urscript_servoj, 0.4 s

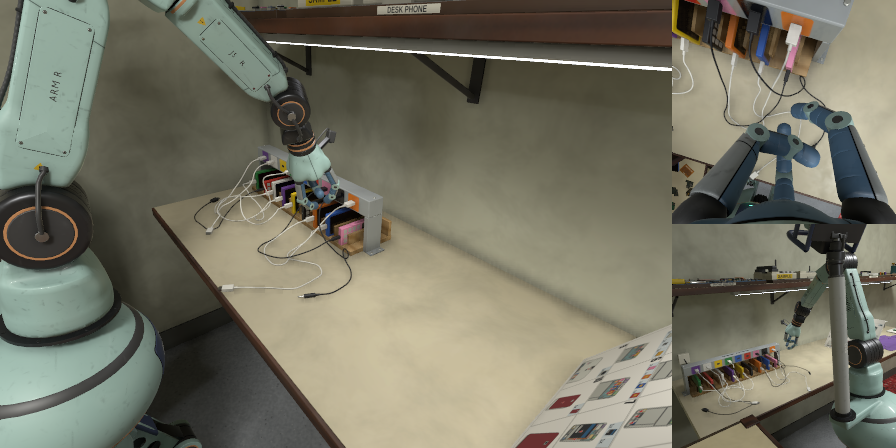R joints 5 9 120 29 25 76, 478 6 180, 37 16 -91, -20 -95 -25, 27, tips 0 29 103, 16 9 147, -15 9 147. Torso joints 287. Base. Camera 7 -655 536, 55 70 -46, 79 -62 1
servoj([0.0899, 0.1616, 2.0915, 0.5003, 0.4420, 1.3202])
rq_move(207)
set_thumb([0.000, 0.029, 0.103])
set_index([0.016, 0.009, 0.147])
set_middle([-0.015, 0.009, 0.147])
set_torso([0.287])
set_base([0.000, 0.000, 0.0000])

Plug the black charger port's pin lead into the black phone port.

servoj([0.2106, 0.3137, 1.9072, 0.3740, 0.7969, 0.9002])
set_thumb([0.000, 0.030, 0.103])
set_index([0.015, 0.009, 0.147])
set_base([0.000, 0.000, -0.0005])
